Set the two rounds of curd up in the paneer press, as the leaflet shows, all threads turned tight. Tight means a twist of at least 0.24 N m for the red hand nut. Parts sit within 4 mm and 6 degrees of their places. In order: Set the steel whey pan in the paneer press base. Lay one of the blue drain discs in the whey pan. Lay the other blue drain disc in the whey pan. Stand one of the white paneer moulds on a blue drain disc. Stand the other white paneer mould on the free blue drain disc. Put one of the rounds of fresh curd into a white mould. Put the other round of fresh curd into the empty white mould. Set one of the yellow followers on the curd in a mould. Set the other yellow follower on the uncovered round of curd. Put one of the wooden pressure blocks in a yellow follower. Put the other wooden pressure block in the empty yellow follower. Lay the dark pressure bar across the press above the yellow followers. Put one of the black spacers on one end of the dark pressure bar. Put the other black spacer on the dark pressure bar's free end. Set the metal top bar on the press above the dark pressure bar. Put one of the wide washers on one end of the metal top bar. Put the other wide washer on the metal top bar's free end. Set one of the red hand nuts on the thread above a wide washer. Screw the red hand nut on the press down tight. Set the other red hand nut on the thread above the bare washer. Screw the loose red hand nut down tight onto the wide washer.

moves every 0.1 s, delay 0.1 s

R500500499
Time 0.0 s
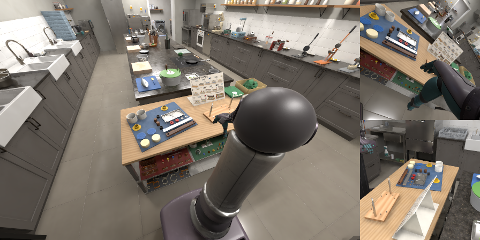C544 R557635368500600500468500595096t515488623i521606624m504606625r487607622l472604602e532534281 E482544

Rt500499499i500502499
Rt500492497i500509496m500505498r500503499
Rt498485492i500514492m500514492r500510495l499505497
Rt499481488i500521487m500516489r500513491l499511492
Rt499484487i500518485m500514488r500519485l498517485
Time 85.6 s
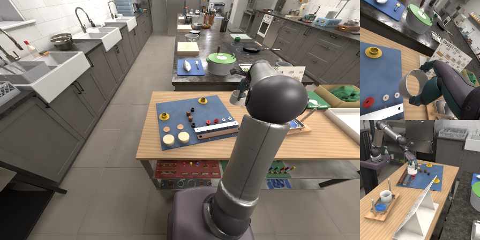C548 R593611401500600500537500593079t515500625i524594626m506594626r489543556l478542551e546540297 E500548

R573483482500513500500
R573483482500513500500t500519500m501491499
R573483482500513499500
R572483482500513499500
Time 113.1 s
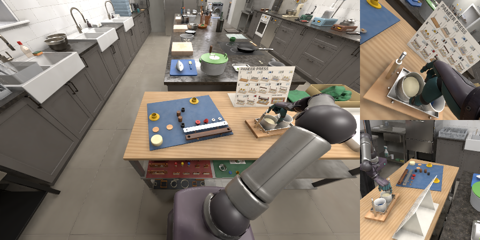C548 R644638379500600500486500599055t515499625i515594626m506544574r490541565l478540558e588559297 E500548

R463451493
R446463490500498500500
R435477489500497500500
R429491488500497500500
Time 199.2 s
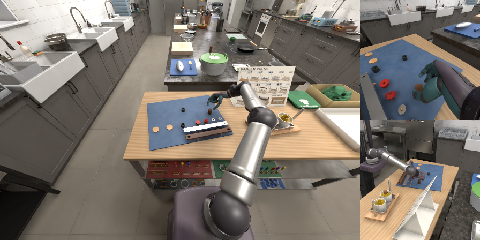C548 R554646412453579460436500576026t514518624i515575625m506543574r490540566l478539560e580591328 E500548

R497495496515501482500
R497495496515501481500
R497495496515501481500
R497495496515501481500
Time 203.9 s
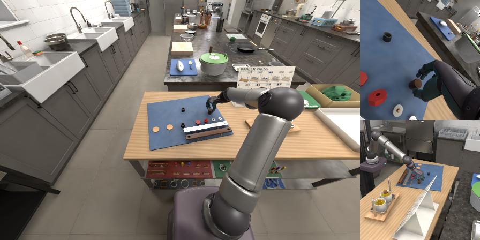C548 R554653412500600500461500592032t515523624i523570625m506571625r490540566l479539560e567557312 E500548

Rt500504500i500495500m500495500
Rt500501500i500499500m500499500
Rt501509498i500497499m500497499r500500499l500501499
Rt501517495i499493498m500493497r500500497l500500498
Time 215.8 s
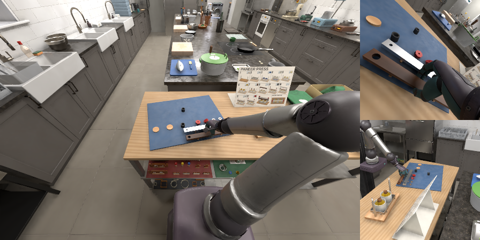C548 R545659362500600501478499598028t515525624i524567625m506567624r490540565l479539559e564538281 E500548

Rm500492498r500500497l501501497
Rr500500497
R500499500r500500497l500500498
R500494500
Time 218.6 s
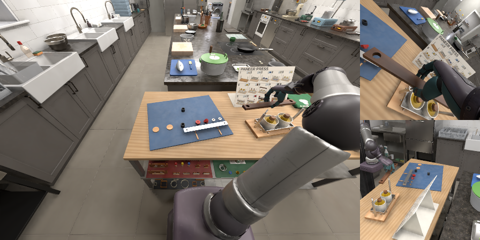C548 R621607375500600500481500598027t515526624i524568625m506568625r490543556l478542551e573544285 E500548

R570495510
R566500509501501499500
R559505508
R542510506501501499500
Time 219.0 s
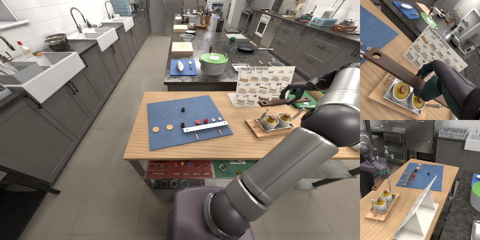C548 R646606379499600500482500598027t515526624i524568625m506568625r490543556l478542551e589559294 E500548

R525512503
R511509501
hold
hold
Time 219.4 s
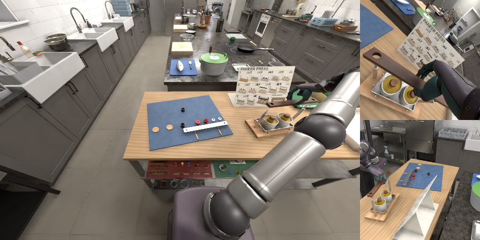C548 R657610381499600500482500598027t515526624i524568625m506568625r490543556l478542551e597572300 E500548

hold
hold
hold
R498505499501500499500
R497512499502500498500
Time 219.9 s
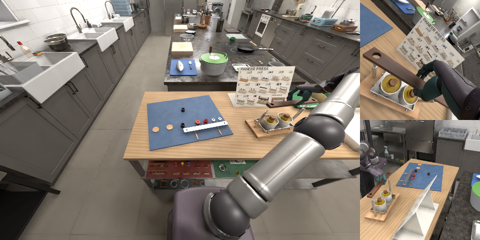C548 R657610381500600500483500598027t515526624i524568625m506568625r490543556l478542551e598573300 E500548

R496522499502500497500
R496529499
R497530499
R499525499t503518495m499491496
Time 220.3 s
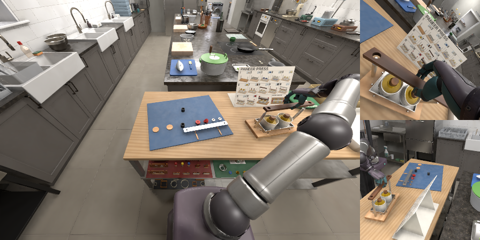C548 R657617381502600502483498598027t515526624i524568625m506568625r490543556l478542551e596569298 E500548

R499515499
hold
hold
hold
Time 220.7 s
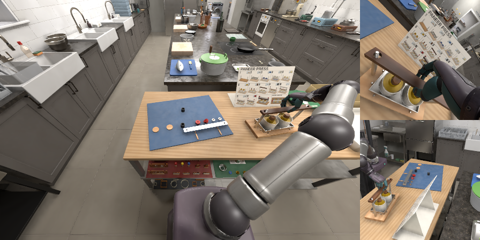C548 R657623381502600502483498598027t516526624i524568625m506567624r490543556l478542551e596568297 E500548

R499499499
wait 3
R499499499500499501500
hold
R499499499500498501500
Rt501519495
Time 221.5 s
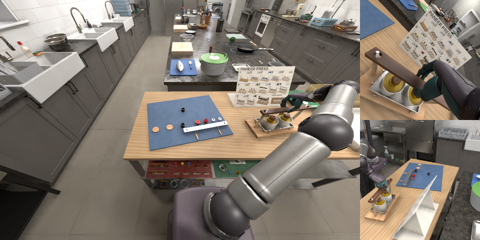C548 R657623381502600502482498598027t516526624i524568625m506567624r490543556l478542551e597569297 E500548

R499498499500498501500
hold
R499499499499499501500
R499499499499499501500
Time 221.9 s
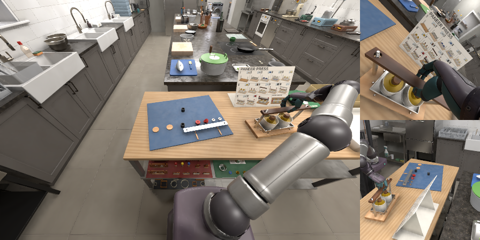C548 R657623381501600502480498598027t516526624i524568625m506567624r490543556l478542551e597570298 E500548

hold
hold
Rt500519495m500492498
hold
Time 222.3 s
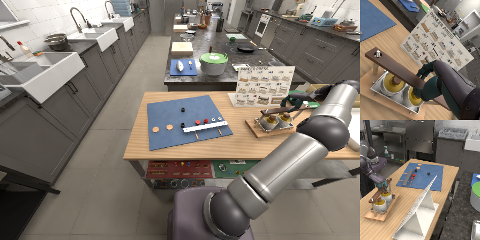C548 R657623381500600501479499598027t516526624i524568625m506567624r490543556l478542551e598572298 E500548

hold
R499499499
hold
R499500499
R499502499
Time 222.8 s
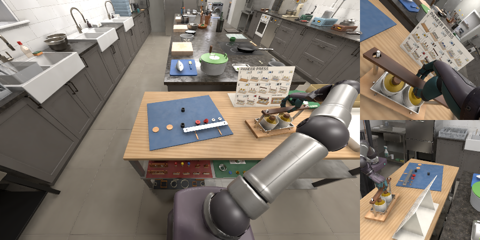C548 R657623381500600501479499598027t515526624i524568625m506568625r490543556l478542551e598572298 E500548

R499505499
R499506499
R499506499
R499507499
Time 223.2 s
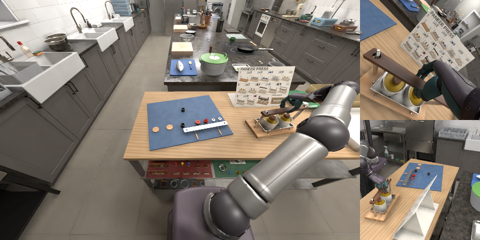C548 R657624381500600501479499598027t515526624i524568625m506568625r490543556l478542551e598572298 E500548

R499499499
R499498499
hold
hold
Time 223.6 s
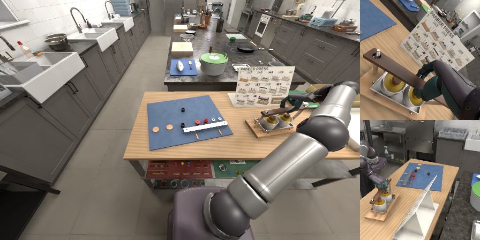C548 R657624381500600501479499598027t515526624i524568625m506568625r490543556l478542551e598572298 E500548

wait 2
R499496499
R499493499
R499493499
R498494499500501500500
R498497499500502500500t502518495m500490496
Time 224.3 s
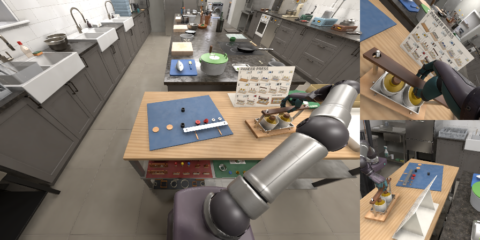C548 R657623381500600501479499598027t515526624i524568625m506568625r490543556l478542551e598572298 E500548

hold
R499498498500502500500
hold
hold
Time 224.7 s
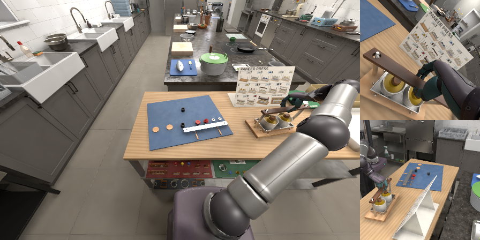C548 R657623381500600501481499598027t515526624i524568625m507568625r490543556l478542551e598571298 E500548

R499499499
R499499499
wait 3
R499499499
R499500499
R499503499
R499505499
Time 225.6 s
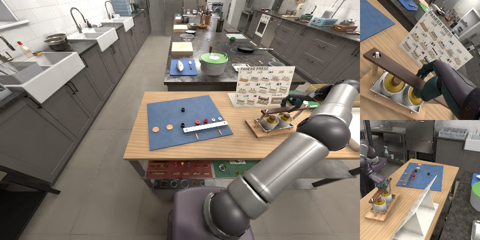C548 R657623381500600501482499598027t515526624i524568625m507568625r490543556l478542551e597571298 E500548

R499506499
R499506499
R499506499
R499507499
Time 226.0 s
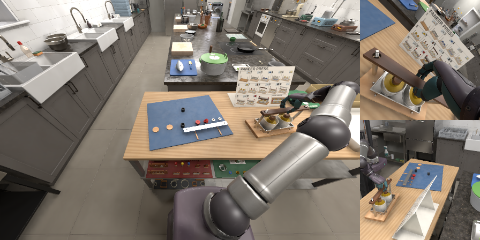C548 R657625381500600501482499598027t515526624i524568625m507568625r490543556l478542551e598571298 E500548

R499507499
R499506499
R499506499
R499506499
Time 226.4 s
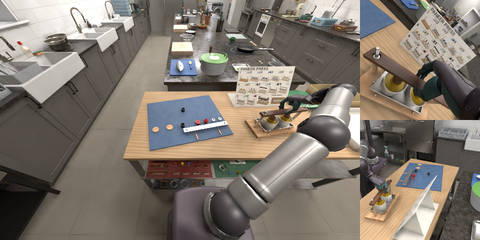C548 R657627381500600501482499598027t515526624i524568625m507568625r490543556l478542551e598571298 E500548

R499507499
R499506499
R499506499
R499506499
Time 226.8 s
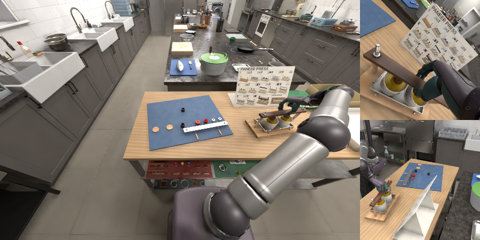C548 R657630381500600501482499598027t515526624i524568625m507568625r490543556l478542551e598571298 E500548

R499506499
R499507499
R498507499
R498506499
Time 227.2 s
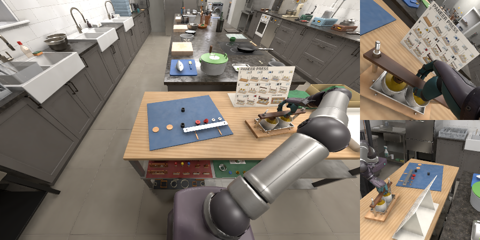C548 R657632381500600501482499598027t515526624i524568625m507568625r490543556l478542551e598572298 E500548

R499505499
R499504499
hold
hold
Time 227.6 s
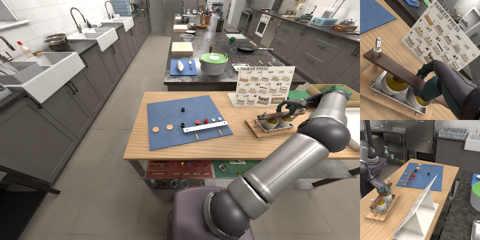C548 R657634381500600501482499598027t515526624i524568625m507567625r490543556l478542551e599572298 E500548

hold
Rt501514496i499493498m499493497
Rt500505499i500498499m500498499
R499501499500501500500t500499500i500501500m500501500
Rt500497500i500503500m500503500
Rt500495500i500505500m500505500
Rt500494500i500507500m500507500r500498504l500499504
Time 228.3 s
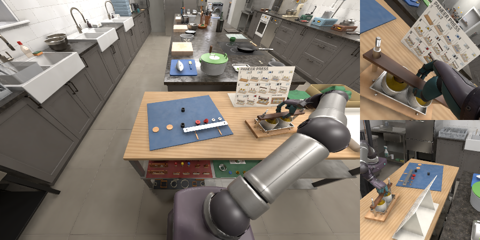C548 R657635381500600501482499598031t515523624i524569625m506569625r490543556l478542551e599572298 E500548

Rt500496500i500504500m500504500r500499504l500499503
Rr500498506l501498506
R499498499r500500504l500500503
R499493499r500500503l500500503
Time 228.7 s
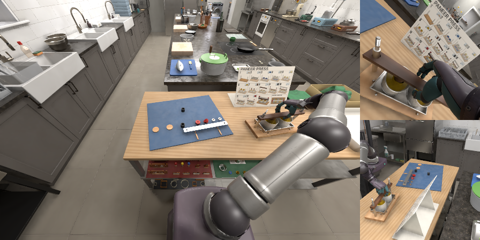C548 R657635381500600501483499598042t515518624i524575625m506575625r490541560l478540555e599572298 E500548

R499484498r500500502l500500502
R499469498r500500502
R498455499t500501500i500501500m500501500r500499503l501499502
R495443499t500506499i499498500m500498500r500499501l501499501
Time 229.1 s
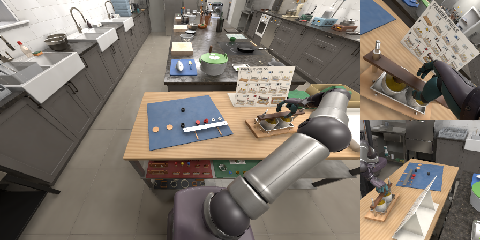C548 R657633381500600501483499598042t515518624i524575625m506575625r490541564l478540558e598571297 E500548

R489438499t500501500i500501500m500501500r500499501
R474444498500503500500t500507499i500497500m500497500r500500499l500500499
R457456498500505500500t500499501i500501501m500501501r500500501l500501500
R442474498500507500500t500505500i500497500m500497500r500500499l500500499
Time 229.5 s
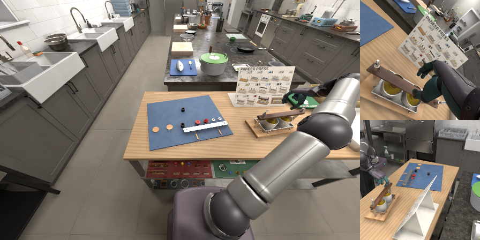C548 R655616381500600501483499598039t515521624i524575625m506575625r490540566l479539559e595567297 E500548

R433490498500507500500t500496500i500500501m500500501r500500501l500500501
R429503498500507500500t500497500i500499500
R428512497500507500500i500501500m500501500
R428516497500507500500
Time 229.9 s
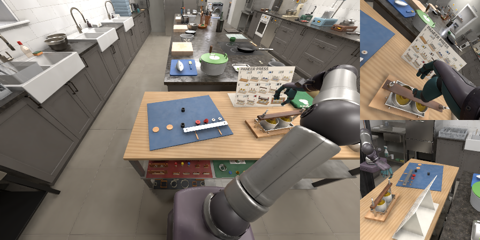C548 R635608381500600501491499600037t515521624i524573626m506574626r490540566l479539560e580550290 E500548

R428518497500507500500
R428519497500507500500
R429519498500508500500
R429519498500508500500
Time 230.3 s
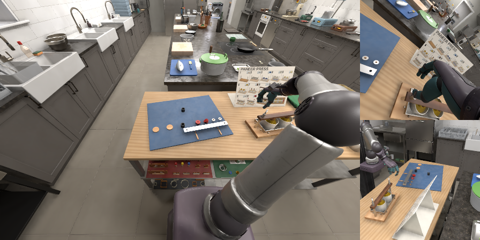C548 R613613381500600501499499600039t515520624i524574626m506574625r490540566l479539560e565540284 E500548

R429519498500508500500
R430519497500507500500
R430519497500507500500
R430519498500507500500
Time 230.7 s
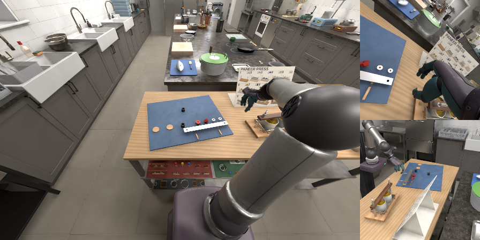C548 R590620381500600501508499600039t515520624i524574626m506574625r490540566l479539560e554535280 E500548

R429519498500508500500
R429518498500508500500
R429518498500508500500
R430518498500507500500
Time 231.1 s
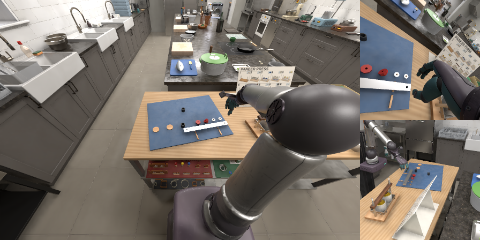C548 R568626380501600501516499599039t515520624i524574626m506574625r490540566l479539560e544533277 E500548

R430519499500507500500
R430519499500507500500
R429519499500507501500
R429519498500507501500
